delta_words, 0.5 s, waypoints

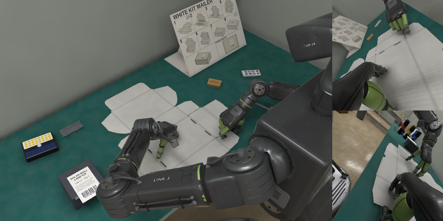R 254 988 827, -8 100 -6, -84 -9 -54, 24, tips 16 19 107, 17 73 108, 6 44 74, -10 40 66, -21 39 59. L 9 975 769, 2 100 2, -56 3 -83, 96, tips 15 14 122, 21 -106 124, 5 -109 125, -13 -107 122, -28 -104 102. Base. Camera 989, 0 71 70, 100 0 0

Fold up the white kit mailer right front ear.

R right 10 down 4 away 8 tipaway 0 close 2t500502499i500500500m500500500r500500500l501500500 L down 8 near 4 tipnear 1 close 5t503496501m499503501 B500500500
